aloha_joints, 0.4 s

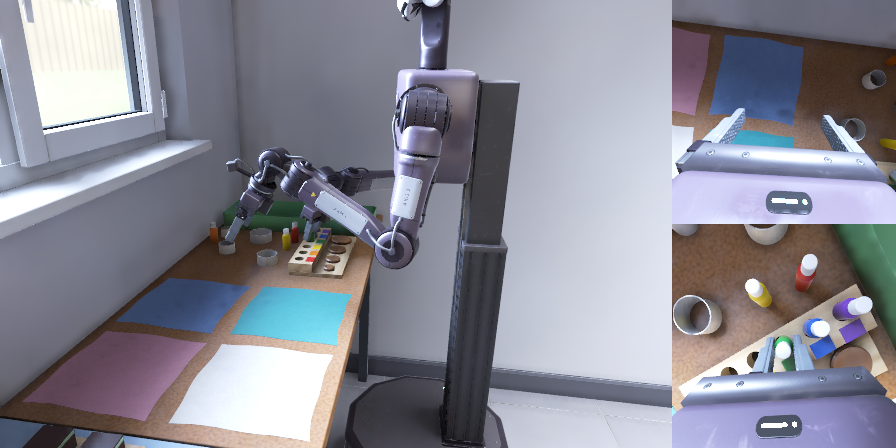R joints -4 27 -37 119 6 -92 62, 404 -144 59, 30 -15 -94, -45 -89 0, 25. L joints 5 5 -12 118 3 -93 9, 528 171 186, 50 -1 -87, 0 -100 1, 110. Torso joints 770. Base. Camera 109 1301 606, 14 -94 -33, -99 -15 1
[0.087, 0.091, -0.203, 2.065, 0.059, -1.618, 0.163, 1.00, -0.062, 0.464, -0.637, 2.076, 0.110, -1.604, 1.088, 0.23, 0.770, 0.000, 0.000, 0.000]

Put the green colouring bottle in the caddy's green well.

[0.086, 0.090, -0.203, 2.065, 0.059, -1.618, 0.163, 1.00, -0.061, 0.464, -0.638, 2.077, 0.110, -1.606, 1.088, 0.34, 0.769, 0.000, 0.000, 0.000]
